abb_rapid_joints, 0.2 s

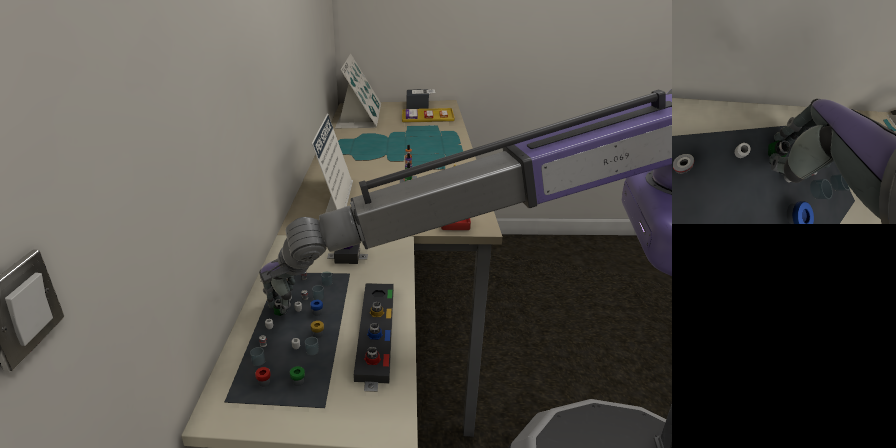R joints -21 77 277 -36 -59 70, 838 218 21, 0 0 -100, 82 -57 0, 19, tips 15 29 122, 24 62 123, 6 64 123, -8 30 74, -17 31 64. Torso joints 697. Base. Camera 423 1030 671, 28 -84 -46, -96 -29 -6
MoveAbsJ [-21.3,76.8,277.0,-35.5,-59.1,69.6], vmax, fine, tool0;
g_MoveTo 19.3;
Set_thumb [15.3,29.0,122.0];
Set_index [23.9,62.2,122.8];
Set_middle [6.3,64.3,122.8];
Set_ring [-8.4,30.0,73.7];
Set_little [-16.5,31.3,64.4];
Set_torso [697.3];
Set_base [0.0,0.0,0.0];

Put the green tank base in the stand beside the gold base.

MoveAbsJ [-21.3,76.9,276.8,-35.5,-59.2,69.5], vmax, fine, tool0;
g_MoveTo 4.2;
Set_thumb [16.3,42.1,117.9];
Set_index [22.9,55.9,121.9];
Set_middle [6.2,58.5,120.9];
Set_ring [-8.4,29.0,69.7];
Set_little [-16.1,30.3,60.4];
Set_base [0.1,-0.1,0.0];
